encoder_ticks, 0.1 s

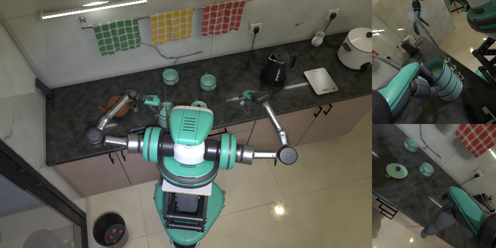R joints 67 98 -22 126 -73 75 -170, 419 -298 1045, 0 1 -100, 90 43 1, 96, tips 15 -12 123, 21 106 124, 4 106 125, -13 107 122, -28 104 102. L joints 59 105 -36 129 146 -62 -59, 360 228 975, 2 -21 -98, -20 96 -21, 0, tips 16 -37 124, 26 -50 126, 6 -51 125, -10 -43 56, -22 -42 51. Torso joints 160. Base. Camera -648 -70 2518, 52 6 -85, 11 -99 -1
2809,3160,1794,3484,1219,2900,117,96,15,-12,123,21,106,124,4,106,125,-13,107,122,-28,104,102,2722,3244,1640,3518,3707,1338,1381,0,16,-37,124,26,-50,126,6,-51,125,-10,-43,56,-22,-42,51,160,0,0,2048

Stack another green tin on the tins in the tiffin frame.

2809,3160,1794,3484,1219,2900,117,96,15,-12,123,21,106,124,4,106,125,-13,107,122,-28,104,102,2722,3244,1639,3518,3708,1339,1380,0,15,-37,124,25,-51,126,7,-51,125,-11,-43,56,-22,-42,51,160,0,0,2048
